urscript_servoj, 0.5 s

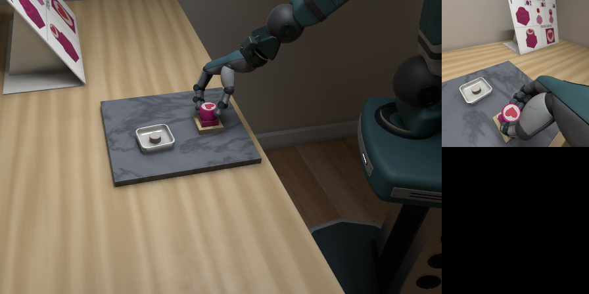R joints -6 -1 136 6 55, 507 87 63, 19 52 -84, 81 -56 -17, 35, tips 16 21 125, 22 71 125, 4 71 125. Torso joints 468. Camera 418 901 628, 5 -77 -64, -99 -11 5
servoj([-0.1131, -0.0153, 2.3657, 0.0966, 0.9548])
rq_move(163)
set_thumb([0.016, 0.021, 0.125])
set_index([0.022, 0.071, 0.125])
set_middle([0.004, 0.071, 0.125])
set_torso([0.468])

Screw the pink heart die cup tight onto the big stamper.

servoj([-0.1521, 0.0791, 2.1353, 0.4279, 0.2560])
rq_move(135)
set_thumb([0.016, 0.016, 0.125])
set_index([0.021, 0.076, 0.125])
set_middle([0.004, 0.077, 0.125])
